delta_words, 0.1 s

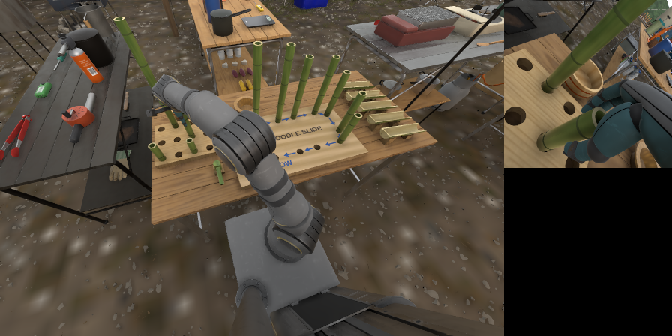R -267 468 508, 0 100 0, -29 0 96, 41, tips 13 13 104, 18 66 105, 3 66 105. Base. Head -17 59. Camera 592, 0 86 52, 100 0 0

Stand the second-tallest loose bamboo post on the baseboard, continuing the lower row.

R away 1 close 1t500502500i500498500m501499500 B500500500 E501500
